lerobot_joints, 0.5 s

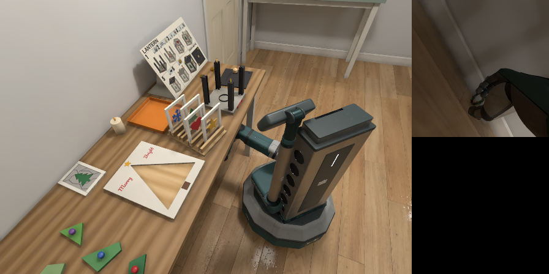R joints -34 72 95 -52 -22, 595 367 93, 53 9 -84, 54 73 42, 34, tips 15 22 124, 21 71 125, 4 71 125. Torso joints 11. Base. Camera -508 619 1567, 65 -17 -74, -35 -93 -9
{"j1.pos": -34.4, "j2.pos": 72.1, "j3.pos": 94.5, "j4.pos": -51.6, "j5.pos": -22.2, "grip.pos": 35, "thumb_x.pos": 15.1, "thumb_y.pos": 22.4, "thumb_z.pos": 124.5, "index_x.pos": 21.4, "index_y.pos": 71.2, "index_z.pos": 125.1, "middle_x.pos": 4.2, "middle_y.pos": 71.0, "middle_z.pos": 124.9, "t1.pos": 10.9, "forward.pos": 0.0, "left.pos": 0.0, "turn_left.pos": 0.0}

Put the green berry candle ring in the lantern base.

{"j1.pos": -34.3, "j2.pos": 72.1, "j3.pos": 94.4, "j4.pos": -51.7, "j5.pos": -22.2, "grip.pos": 35, "thumb_x.pos": 15.4, "thumb_y.pos": 23.2, "thumb_z.pos": 124.3, "index_x.pos": 21.3, "index_y.pos": 71.2, "index_z.pos": 125.0, "middle_x.pos": 4.5, "middle_y.pos": 70.6, "middle_z.pos": 124.9, "t1.pos": 10.9, "forward.pos": 74.1, "left.pos": 4.9, "turn_left.pos": 7.7}
